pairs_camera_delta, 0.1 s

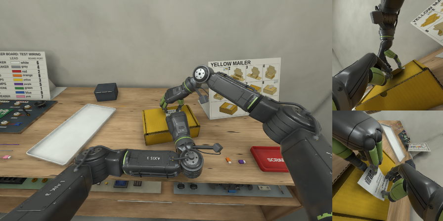R 28 -2 625, -5 60 80, -99 4 -10, 39, tips 14 20 124, 21 73 125, 4 74 125, -13 74 122, -27 76 109. L 43 36 560, -17 -6 98, 12 99 8, 0, tips 16 -39 124, 17 -54 125, 6 -45 63, -10 -43 56, -22 -42 51. Base. Head -2 39. Camera 483, 0 -78 -63

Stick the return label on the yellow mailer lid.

R: position x=+2 y=+10 z=+8 rotation rx=-0.5 ry=+0.2 rz=-0.3 grip=+1 thumb thumb_x=+2 thumb_y=+0 thumb_z=+0 index index_x=+1 index_y=+3 index_z=+1 middle middle_x=+0 middle_y=+0 middle_z=+0 ring ring_x=+0 ring_y=+0 ring_z=+0 little little_x=+0 little_y=+0 little_z=+0 | L: position x=+1 y=+0 z=+0 rotation rx=+0.0 ry=+0.1 rz=+0.1 grip=+14 thumb thumb_x=+0 thumb_y=+15 thumb_z=+0 index index_x=-1 index_y=-13 index_z=+0 middle middle_x=+0 middle_y=+3 middle_z=+4 ring ring_x=+0 ring_y=+1 ring_z=+3 little little_x=+0 little_y=+1 little_z=+3 | base forward=+0 left=+0 turn_left=+0.0 | head pan=+0.1 tilt=+0.0
